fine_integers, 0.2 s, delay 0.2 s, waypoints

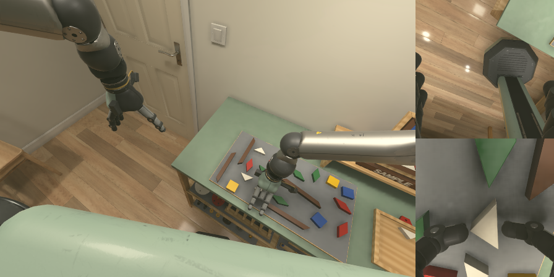R 401 -173 23, 0 1 -100, -96 28 0, 32, tips 0 -26 129, 23 100 132, 0 24 131, -23 100 132. L 427 288 321, 0 0 -100, 0 -100 0, 126, tips 0 76 145, 23 -74 147, 0 -74 147, -23 -74 147. Base. Camera 126 13 732, 57 10 -82, 17 -99 0
40080,-17275,2328,-18752,25130,95,3210,0,-2557,12937,2303,9966,13179,0,2423,13092,-2303,9965,13179,42653,28806,32078,31410,6,-35,12610,0,7572,14487,2303,-7406,14655,0,-7406,14655,-2303,-7406,14655,0,0,0

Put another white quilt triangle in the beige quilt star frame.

40045,-17266,2291,-18611,25191,116,3047,0,-2401,12942,2303,10294,12863,0,2232,13097,-2303,10293,12864,42677,28767,32095,31413,4,-23,12610,0,7572,14487,2303,-7406,14655,0,-7406,14655,-2303,-7406,14655,-27,-33,-1
